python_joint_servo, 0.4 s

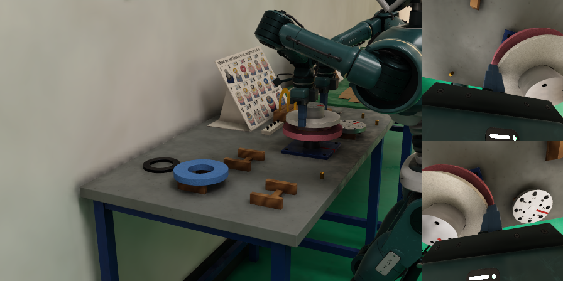R joints 113 61 -120 129 -88 76 66, 349 -236 119, 0 1 -100, -2 -100 -1, 0. L joints 111 4 -113 103 -72 66 91, 356 -41 122, 0 1 -100, 1 -100 -1, 0. Torso joints 420. Base. Camera -205 1558 620, 47 -83 -31, -88 -48 -3
right.servo_j([1.966, 1.071, -2.086, 2.253, -1.528, 1.319, 1.144])
right.gripper.move(0.000)
left.servo_j([1.944, 0.069, -1.978, 1.803, -1.262, 1.146, 1.594])
left.gripper.move(0.000)
torso.move(0.420)
base.move(0.000, 0.000, 0.000)

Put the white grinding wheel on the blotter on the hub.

right.servo_j([2.018, 1.161, -2.046, 2.207, -1.450, 1.384, 0.902])
left.servo_j([1.988, 0.146, -1.938, 1.857, -1.231, 1.159, 1.569])
